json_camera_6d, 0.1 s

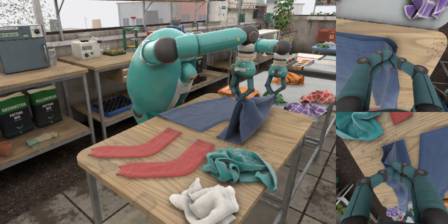R 291 -60 956, 1 92 39, -59 -31 74, 0, tips 0 -5 142, 12 8 145, -12 6 144. L 561 -101 1269, 0 91 41, 79 25 -56, 0, tips 0 6 142, 12 -7 145, -12 -7 145. Base. Camera 1317, -1 -92 -39
{"right": {"position": [0.291, -0.060, 0.956], "rotation": [-0.806, 0.238, -0.542, -0.592, -0.314, 0.742], "gripper": 0.000, "thumb": [0.000, -0.005, 0.142], "index": [0.012, 0.008, 0.145], "middle": [-0.012, 0.006, 0.144]}, "left": {"position": [0.561, -0.101, 1.269], "rotation": [0.616, -0.322, 0.719, 0.788, 0.247, -0.564], "gripper": 0.000, "thumb": [0.000, 0.006, 0.142], "index": [0.012, -0.007, 0.145], "middle": [-0.012, -0.007, 0.145]}, "base": [0.000, 0.000, 0.000]}

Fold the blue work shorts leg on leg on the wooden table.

{"right": {"position": [0.288, -0.063, 0.957], "rotation": [-0.801, 0.244, -0.547, -0.599, -0.304, 0.741], "gripper": 0.000, "thumb": [0.000, 0.011, 0.132], "index": [0.012, -0.007, 0.138], "middle": [-0.012, -0.006, 0.138]}, "left": {"position": [0.559, -0.104, 1.270], "rotation": [0.616, -0.322, 0.719, 0.788, 0.236, -0.569], "gripper": 0.000, "thumb": [0.000, -0.011, 0.133], "index": [0.012, 0.008, 0.138], "middle": [-0.012, 0.007, 0.138]}, "base": [-0.031, 0.005, 0.000]}
